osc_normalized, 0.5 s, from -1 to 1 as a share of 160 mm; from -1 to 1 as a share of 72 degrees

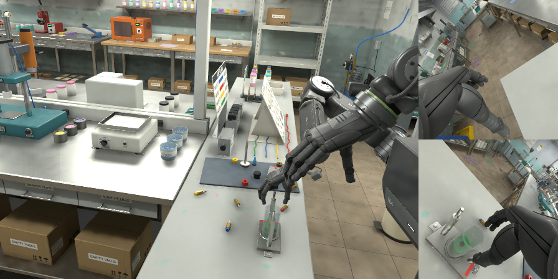R 456 -98 133, 0 2 -100, 100 1 0, 53, tips 12 6 105, 20 72 106, 5 72 105, -8 35 50, -18 34 45. L 486 301 454, 0 0 -100, -100 0 0, 81, tips 13 10 103, 18 -89 104, 3 -90 105, -11 -90 102, -24 -88 86. Base. Camera 665 771 719, 0 -91 -41, -100 -3 5

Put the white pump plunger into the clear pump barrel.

[-0.081, -0.654, 0.236, 0.002, -0.032, 0.068, 0.08, 0.003, 0.073, 0.000, 0.000, -0.068, 0.000, 0.000, -0.080, 0.000, 0.000, -0.009, 0.028, 0.006, -0.009, 0.024, -0.003, -0.004, 0.002, 0.000, 0.000, 0.000, -1.00, 0.000, 0.000, 0.000, 0.000, 0.000, 0.000, 0.000, 0.000, 0.000, 0.000, 0.000, 0.000, 0.000, 0.000, 0.000, 0.000, 0.000, 0.000]
